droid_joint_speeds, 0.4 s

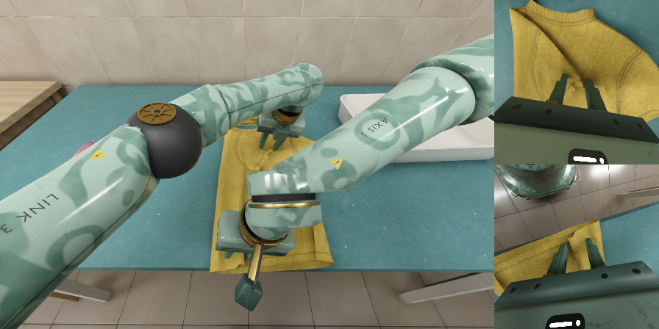R joints 125 14 -112 132 -113 61 103, 342 14 29, 1 26 -97, 1 97 26, 34. L joints 106 -21 -98 31 114 -106 86, 642 -65 29, 18 20 -96, -1 -98 -20, 34. Torso joints 170. Base. Head 0 49. Camera 225 0 417, 66 0 -75, 0 -100 0

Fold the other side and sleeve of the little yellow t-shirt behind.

[0.06, 0.06, 0.03, 0.04, 0.10, 0.04, -0.08, 0.69, 0.04, 0.05, 0.03, 0.11, 0.05, -0.06, 0.08, 0.69, 0.000, 0.000, 0.000, 0.000, 0.00, 0.00]
